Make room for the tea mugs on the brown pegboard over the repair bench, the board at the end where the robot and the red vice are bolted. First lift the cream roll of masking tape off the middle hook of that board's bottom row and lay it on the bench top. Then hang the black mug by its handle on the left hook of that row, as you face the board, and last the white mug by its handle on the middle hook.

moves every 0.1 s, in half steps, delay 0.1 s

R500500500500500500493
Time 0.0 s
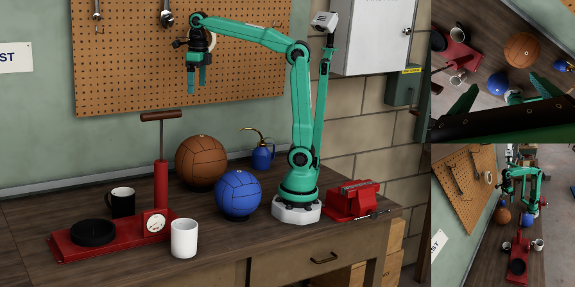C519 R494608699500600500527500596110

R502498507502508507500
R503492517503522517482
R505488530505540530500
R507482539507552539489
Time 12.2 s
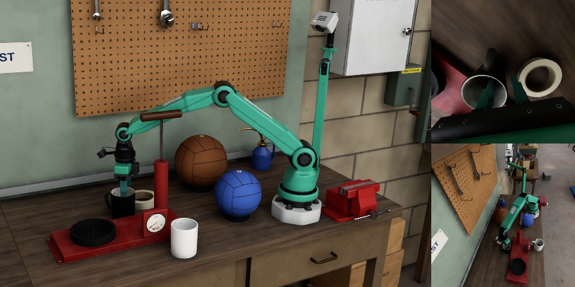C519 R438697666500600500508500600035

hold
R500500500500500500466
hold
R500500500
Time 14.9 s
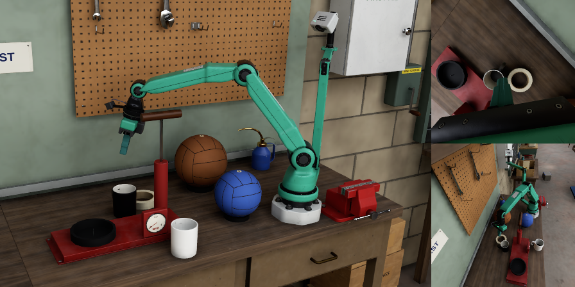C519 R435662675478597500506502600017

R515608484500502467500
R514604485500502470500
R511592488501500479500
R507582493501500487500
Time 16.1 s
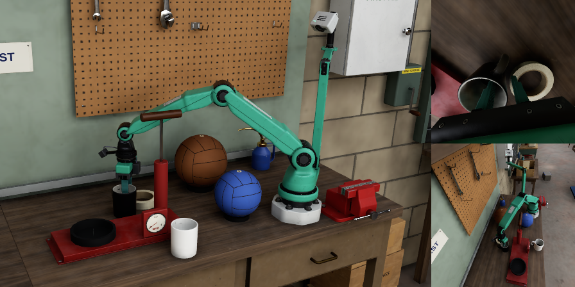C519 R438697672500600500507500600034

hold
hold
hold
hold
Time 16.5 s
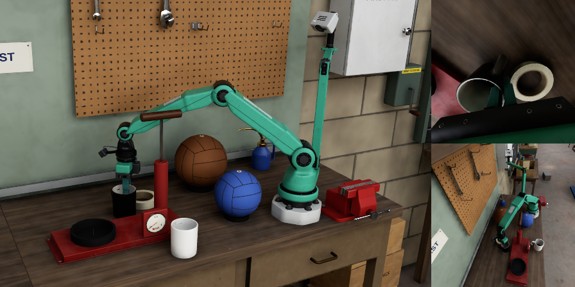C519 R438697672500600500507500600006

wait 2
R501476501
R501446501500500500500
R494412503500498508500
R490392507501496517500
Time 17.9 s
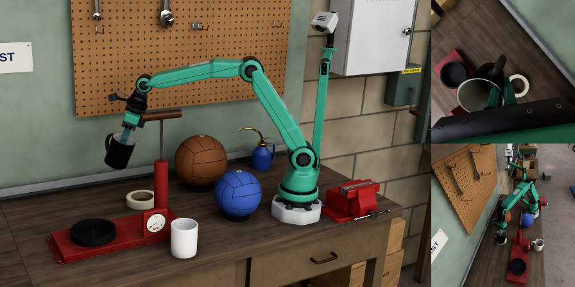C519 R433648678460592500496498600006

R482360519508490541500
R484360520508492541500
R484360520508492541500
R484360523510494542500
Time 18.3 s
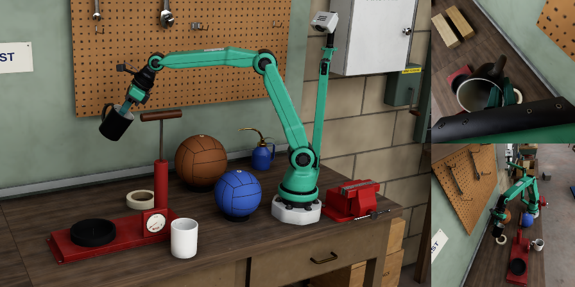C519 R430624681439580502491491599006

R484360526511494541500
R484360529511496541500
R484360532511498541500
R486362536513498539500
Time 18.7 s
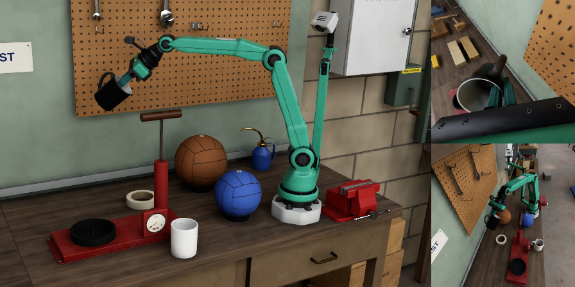C519 R427600686422563504491482598006

R487362540514500541500
R489366541513502539500
R490384537511502535500
R492408529508502527500
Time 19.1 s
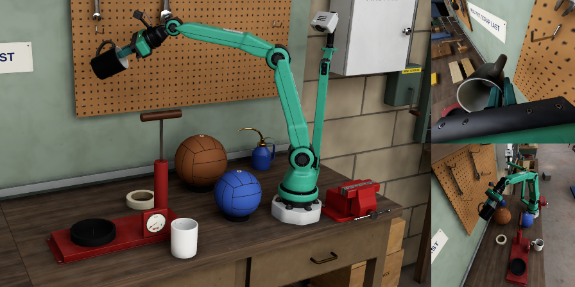C519 R425577693410542509497473596006

R496444519506502517500
hold
hold
hold
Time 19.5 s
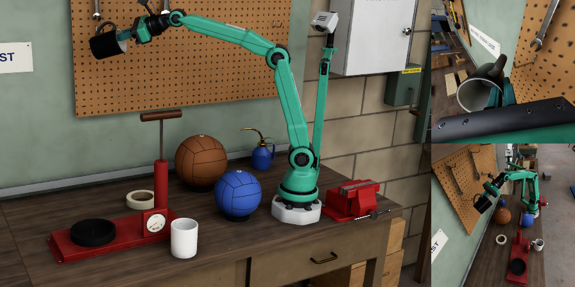C519 R424567696406534511500470595006

hold
R490500510497502500500
R485502522494506500500
R478504532494508500500
R481508532
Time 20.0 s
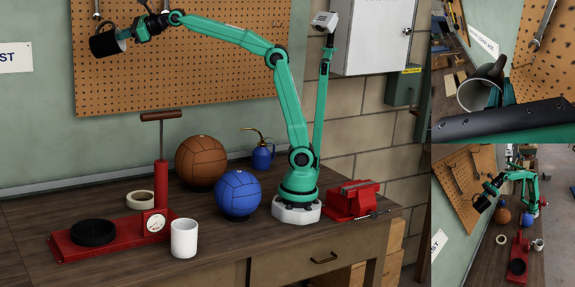C519 R423568698407534512502471596006

R485510530497506500500
R491514524
R492514520497504500500
R492514517
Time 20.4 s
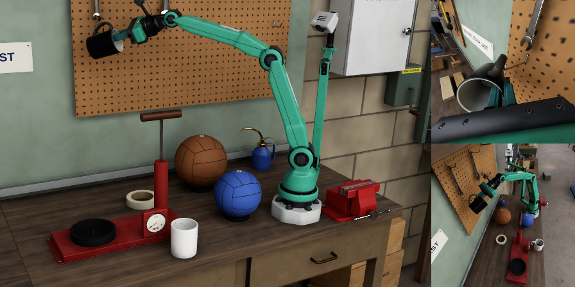C519 R420570703407534515505473596006

R491514519504502501500
R488512522511500502500
R487510523517498502500
R488508522521496501500
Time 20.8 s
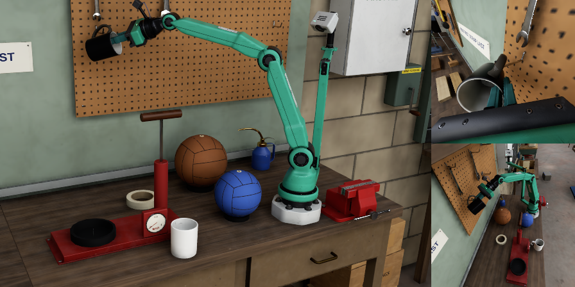C519 R418572707407534516506469595006

R491504522525494496500
R495502520529492492500
R495500520534490488500
R496500519534490488500
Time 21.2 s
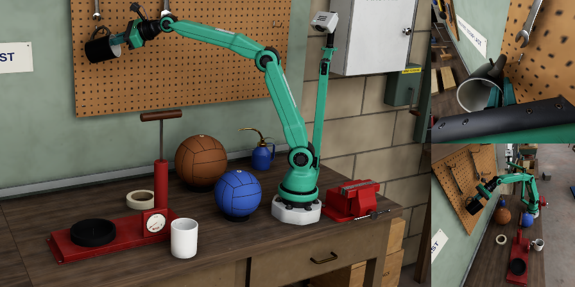C519 R417573710408534518501455589006

R496504516527492489500
R498506511520494494500
R499508507
hold
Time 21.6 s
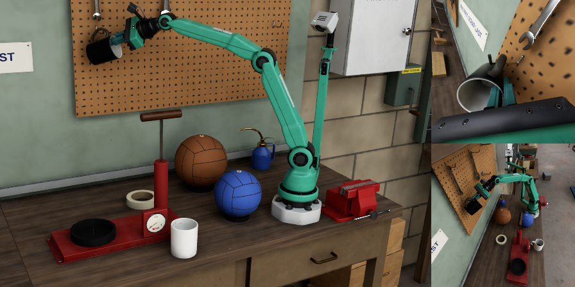C519 R416574713409537519493441581006

hold
hold
R500500497500500500526
hold
hold
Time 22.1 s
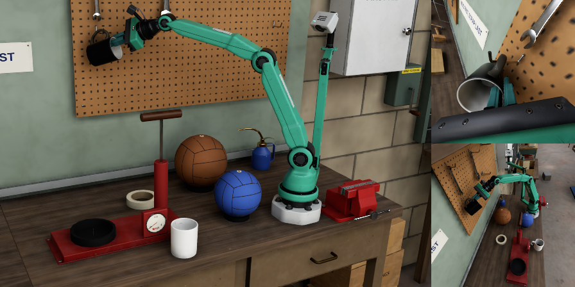C519 R416575713409537519493440580012

R500500500
hold
hold
R503500500
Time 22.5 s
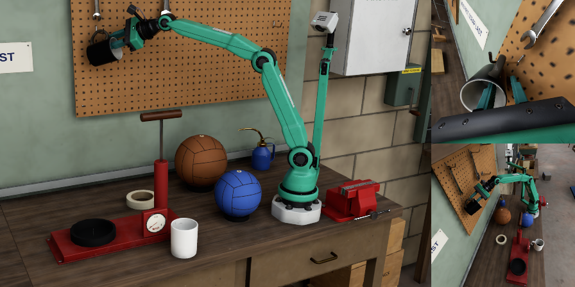C519 R416574713409537519493440580032

R521492495
R543484489499500499503
R564480481496500499500
R577486473489502498512
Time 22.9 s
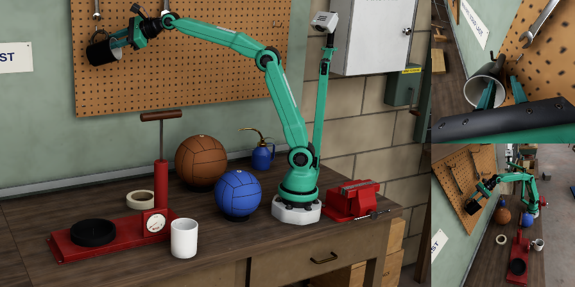C519 R422572712409537519493441580035

R586512455470508494500
R593540436450512489511
R596560420439516486500
R598566413436520484511
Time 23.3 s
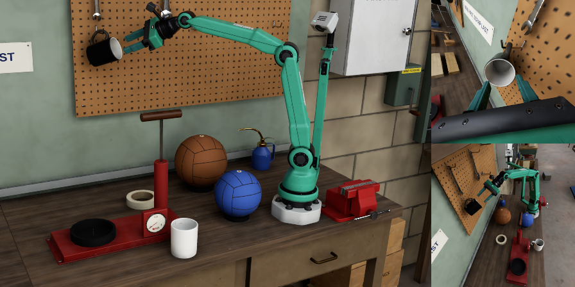C519 R438577702412545515496462592055

R598566410433522481500
R595562408431526477513
R590556404431528474500
R584548401431532471513
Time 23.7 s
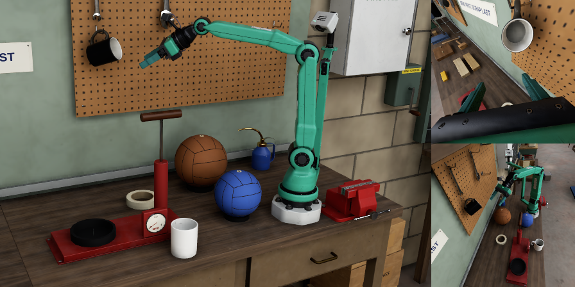C519 R454588687420560506508501600079

R574536397431536468500
R564526396434540465511
R555520395437542462500
R549516395442546459506
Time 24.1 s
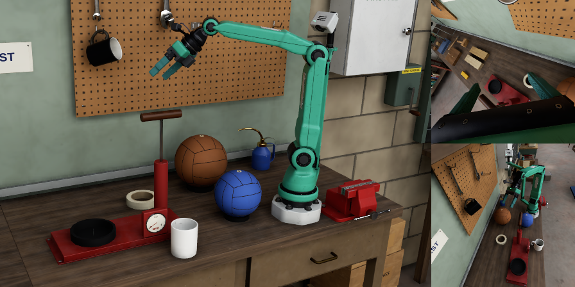C519 R466593670433574496534535587103

R545522394446548458500
R545528391450552456500
R544540388457556455500
R544550385462558453500
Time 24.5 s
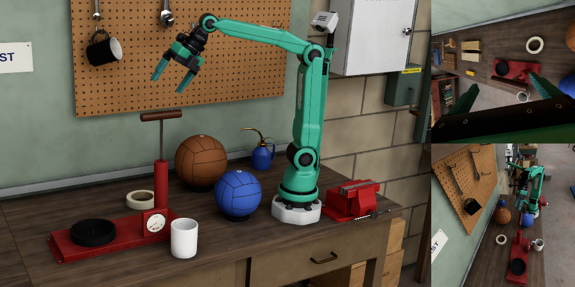C519 R474598652451587489567545559109

R542568388470558456500
R539586394479556458500
R535602407485550464500
R531612417490544469500
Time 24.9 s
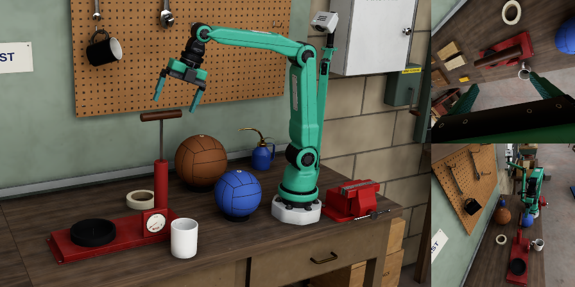C519 R481612634471595488591531526109

R526620428494538475500
R523626437496534477500
R522628444499530480500
R519630447501528482500
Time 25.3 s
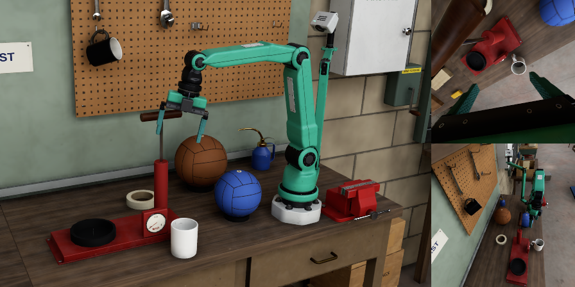C519 R485633623483598491598518505109

R520630450501526484500
R518630451502526486500
R518630451502526486500
R517628453505528486500
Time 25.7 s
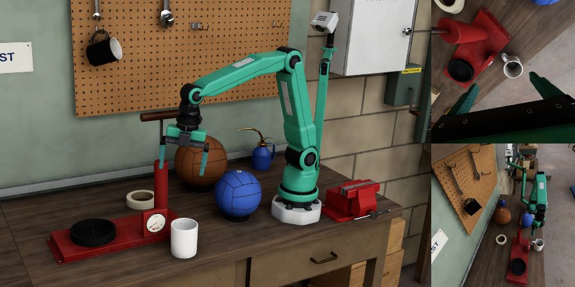C519 R488656615491599494599508489109

R517628453505528486500
R515624454507526487500
R514610458505522491500
R512586467504518493500
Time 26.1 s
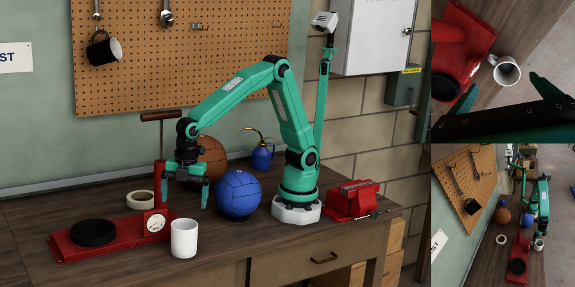C519 R491677607498600499596501474109

R506552481
R503524491501506499500
hold
hold
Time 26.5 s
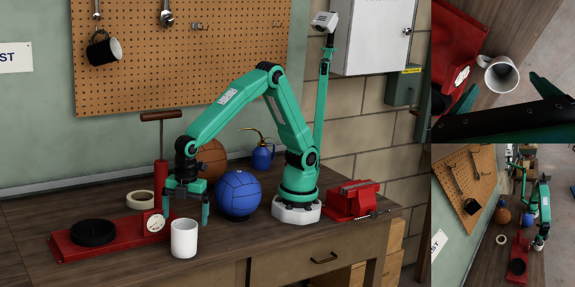C519 R491684604500600500595500468109

hold
R499518501
R499536501
R499550501
R499548501
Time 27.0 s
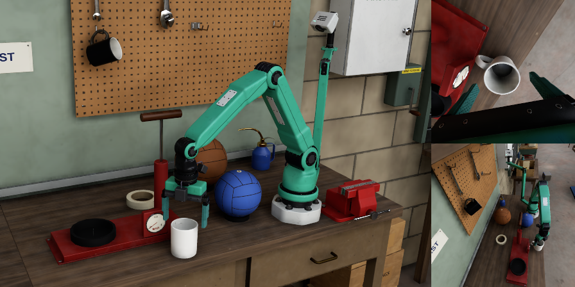C519 R491687604500600500595500468109

R499546501
R499538499
R500526500
hold
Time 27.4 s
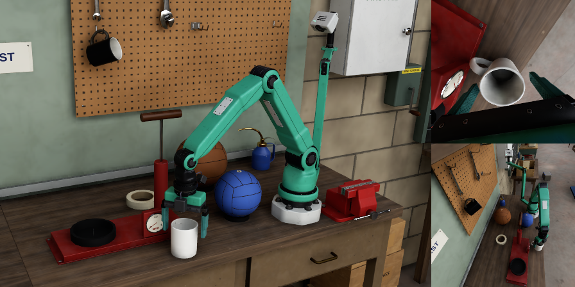C519 R491695604500600500595500468109

R500504500
R500502500500500500460
R500500500500500500460
R500500500500500500460
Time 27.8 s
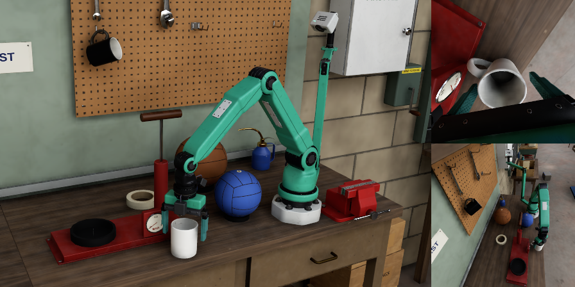C519 R491696604500600500595500468109

R500500500500500500460
R500500500500500500460
R500500500500500500490
R500500500500500500490
R500500500500500500490
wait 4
R501472499500496500500
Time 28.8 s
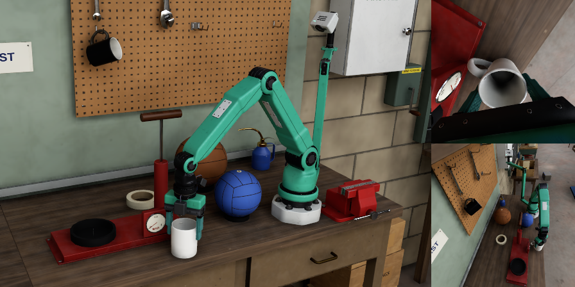C519 R491696604500600500595500468080

R504450496500490500500
R511446488500468500500
R519466482500444500500
R526486478500426500500
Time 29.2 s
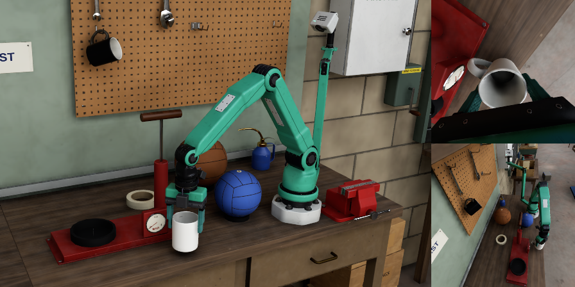C519 R493689603500600500599500484080

R528496476500418500500
R528500476500416500500
R526500478500416500500
R525500479500418500500
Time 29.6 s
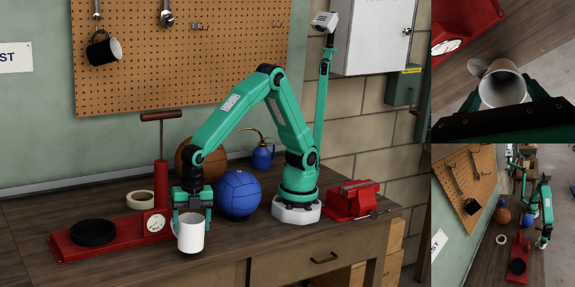C519 R497689599500600500594500533080

R522500482500418500500
R519500485500418500500
R517500488500416500500
R512500493500416500500
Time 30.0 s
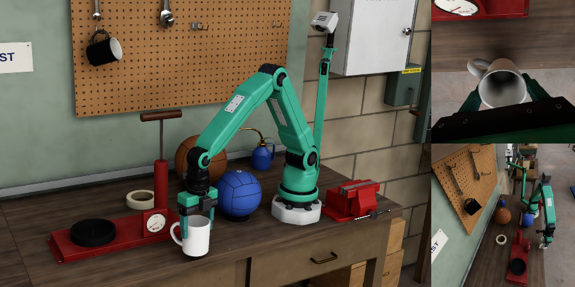C519 R501689596500600500567500574080

R507500498500416500500
R500500503500416500500
R495500509500416500500
R486502515500418500500
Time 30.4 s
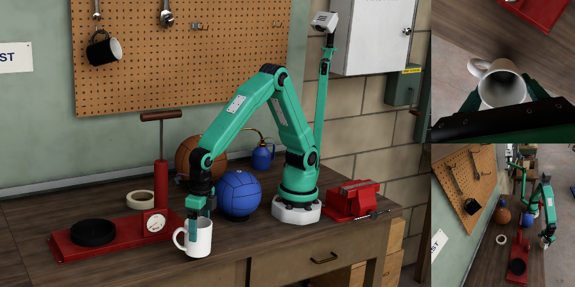C519 R502689596500600500523500597080

R481502520500418500500
R475502526500420500500
R473500529500422500500
R469500534500424500500
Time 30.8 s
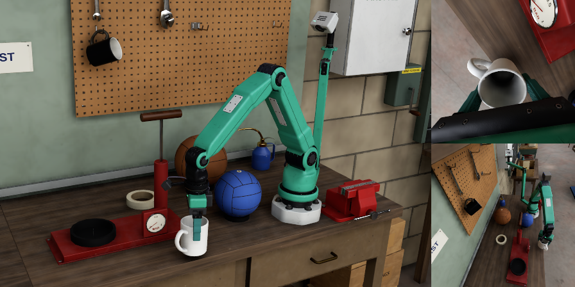C519 R498690600500600500475500597080

R469502534500428500500
R473514529500442500500
R481526520499458501500
R489530512500476500500
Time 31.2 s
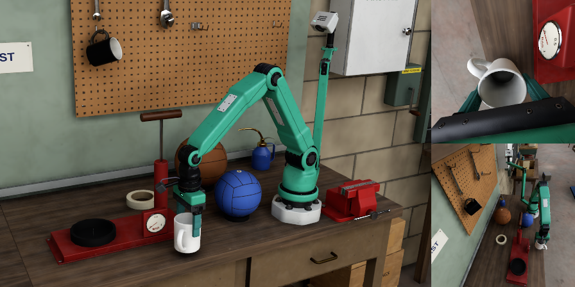C519 R493692605500600500442500581080

R496526504
hold
R500508500500500500519
hold
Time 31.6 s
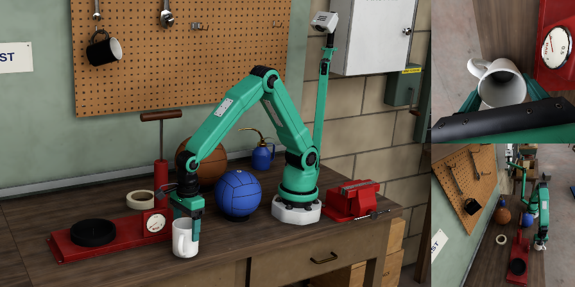C519 R492696606500600500438500578080

hold
hold
R500500500497500503500
R499502499491500513500
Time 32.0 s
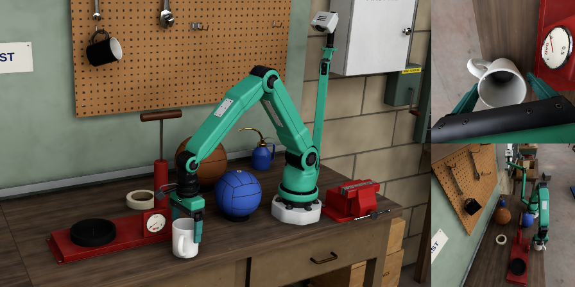C519 R492696606500600500438500579099

R497506497481500526500
R494508495470500538500
R494506495463500548500
R494504495461500551500
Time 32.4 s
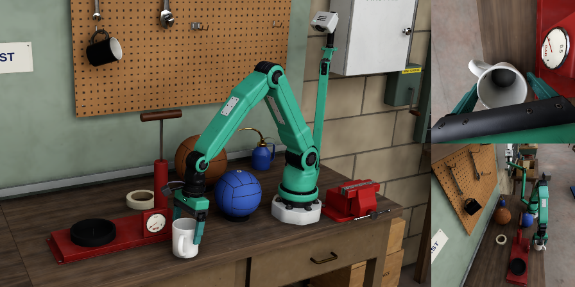C519 R492697605480597485438500579099

R494504495461500551500
R491502495461500551500
R493502496462500549500
R493498496461502548500
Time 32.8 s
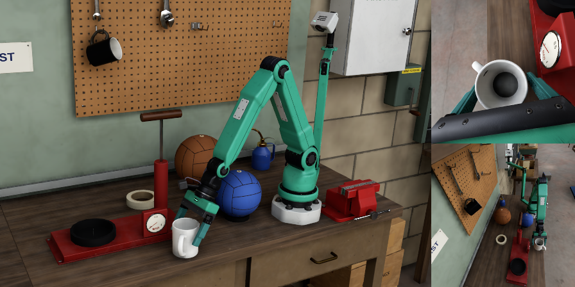C519 R491698604453581464438499579099

R496498496462502547500
R497496497463500545500
R497496497469500542500
R499496499471500536500
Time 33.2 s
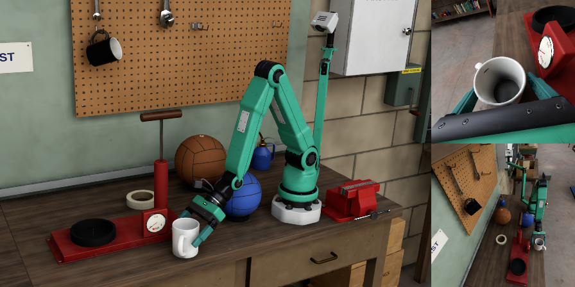C519 R490698604435556449439500579099

R499496499480500525500
R500496500489500515460
R499498499497500506460
R499498499499500501460
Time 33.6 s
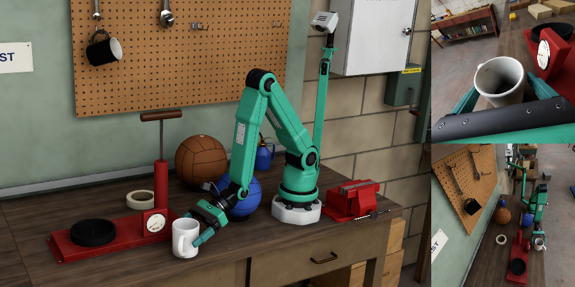C519 R490697604429544445439500579086

R499500499500500500460
R500500500500500500490
R500500500500500500490
R500500500500500500490
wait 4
R500472500
R499444501499502499500
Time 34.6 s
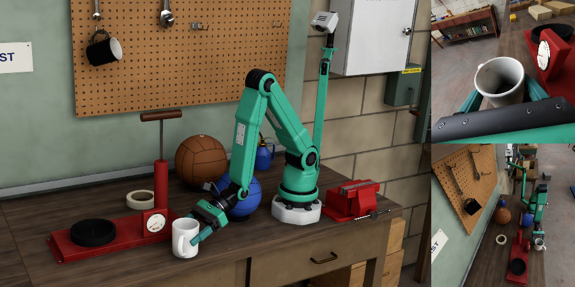C519 R490697604429544445439500579078

R496410504496504496500
R495394514493508493500
R491382522490512490500
R490374529488516486500
